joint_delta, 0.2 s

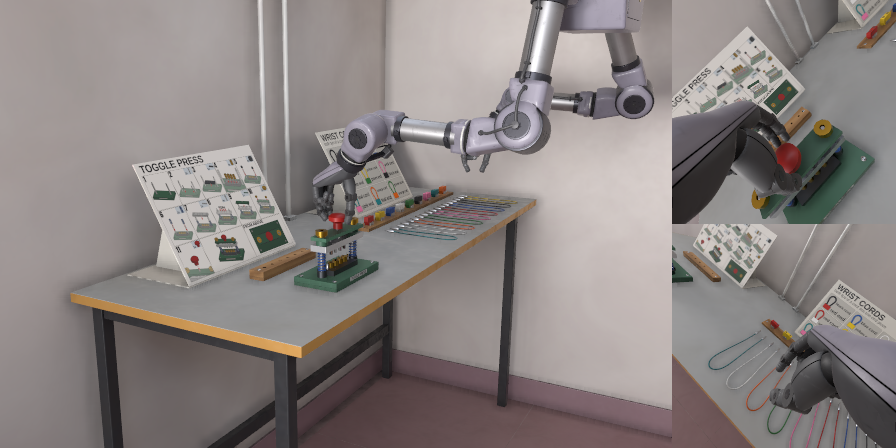R joints -23 22 119 31 -58 -5, 352 -299 182, -4 13 -99, 96 26 0, 13, tips 15 27 125, 22 67 126, 5 43 74, -11 40 66, -27 38 59. L joints -2 12 96 24 -59 -18, 467 312 144, -1 -1 -100, -96 28 1, 49, tips 15 -15 124, 23 -79 125, 5 -79 125, -11 -40 66, -27 -37 59. Torso joints 674. Base. Camera -310 1688 496, 48 -85 -23, -87 -49 0

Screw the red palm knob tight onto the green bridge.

R500499500500500500499t500500500i500500500m500500500r500500500l500500500 L488410486207532830500t500500500i501500500m500500500r500500500l500500500 B500500500
